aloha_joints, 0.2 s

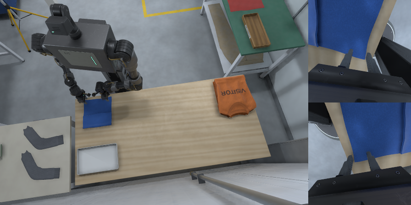R joints -25 18 -23 108 -14 -73 -64, 213 -209 37, 8 2 -100, 96 27 8, 42. L joints 4 8 -82 92 -2 -85 10, 162 -13 36, 8 2 -100, -96 -27 -8, 40. Torso joints 937. Base. Camera 666 566 1590, -31 -9 -95, -14 99 -5
[0.066, 0.145, -1.427, 1.608, -0.037, -1.484, 0.172, 0.37, -0.435, 0.306, -0.404, 1.881, -0.237, -1.273, -1.115, 0.38, 0.937, 0.000, 0.000, 0.000]

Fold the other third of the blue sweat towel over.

[0.054, 0.137, -1.416, 1.582, -0.041, -1.463, 0.165, 0.37, -0.436, 0.313, -0.423, 1.864, -0.201, -1.260, -1.131, 0.39, 0.937, 0.000, 0.000, 0.000]
